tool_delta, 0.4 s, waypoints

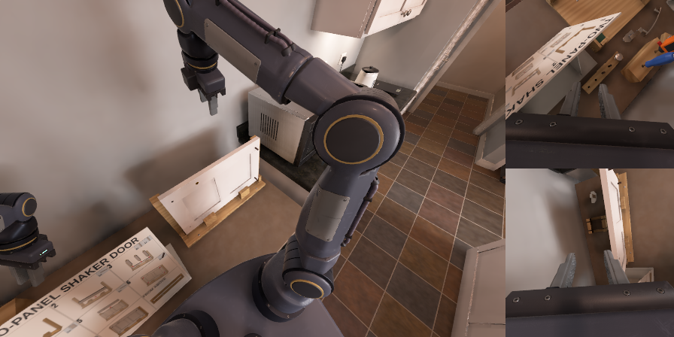R -122 234 444, -13 93 34, 56 35 -75, 42. L -587 529 74, -19 86 -47, -98 -16 11, 27. Base. Head -29 49. Camera 1597, 0 75 66, 100 0 0

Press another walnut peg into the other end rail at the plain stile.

R500500500 L495573651502530525500 B500500500 E500500
